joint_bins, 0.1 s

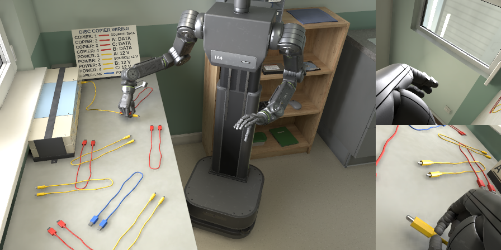R joints -39 18 44 111 66 -63 -31, 250 -443 817, 1 21 -98, 100 -4 0, 0, tips 15 31 90, 16 43 91, 5 37 57, -8 34 51, -17 33 46. L joints -44 9 -6 128 -52 22 41, 337 105 936, 82 -28 -49, -37 40 -84, 81, tips 13 10 103, 18 -89 104, 3 -90 105, -11 -90 102, -24 -88 86. Torso joints 785. Base. Camera 1383 248 1783, -74 -26 -62, -34 94 1

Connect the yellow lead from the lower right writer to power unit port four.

127 129 129 130 128 127 130 0 128 128 128 128 128 128 128 128 127 128 128 127 128 128 128 128 128 128 128 128 128 128 255 128 128 128 128 128 128 128 128 128 128 128 128 128 128 128 128 128 128 128
